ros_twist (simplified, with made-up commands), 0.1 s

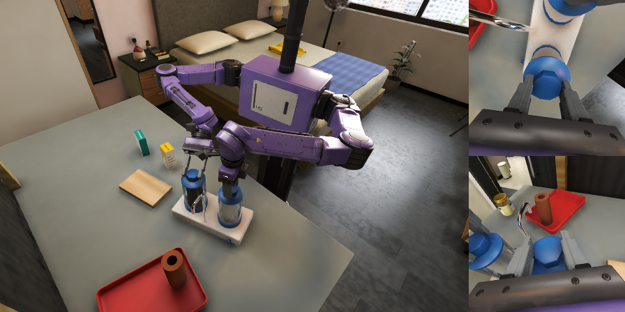R 568 -56 221, 80 38 -46, 42 -91 0, 45. L 538 82 218, 0 0 -100, -97 -24 0, 44. Base. Camera 949 352 834, -61 -39 -69, -57 82 4

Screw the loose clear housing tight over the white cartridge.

right_twist: {linear: {x: 0.001, y: 0.006, z: 0.002}, angular: {x: -0.07, y: 0.00, z: -0.03}}
right_gripper: {position: 0.041}
left_twist: {linear: {x: -0.001, y: -0.003, z: 0.000}, angular: {x: -0.03, y: -0.01, z: 0.34}}
left_gripper: {position: 0.056}
cmd_vel: {linear: {x: 0.000, y: 0.000}, angular: {z: 0.00}}
